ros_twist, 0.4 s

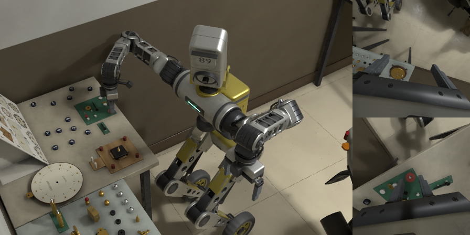R 304 -344 39, 6 -2 -100, 38 92 0, 38. L 325 466 334, 0 0 -100, 0 100 0, 110. Base. Camera 1021 1009 1469, -45 -55 -70, -78 62 1

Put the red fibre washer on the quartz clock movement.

right_twist: {linear: {x: -0.001, y: 0.006, z: -0.005}, angular: {x: -0.27, y: -0.39, z: -0.86}}
right_gripper: {position: 0.038}
left_twist: {linear: {x: 0.000, y: 0.000, z: 0.000}, angular: {x: 0.00, y: 0.00, z: 0.00}}
left_gripper: {position: 0.110}
cmd_vel: {linear: {x: 0.000, y: 0.000}, angular: {z: 0.000}}
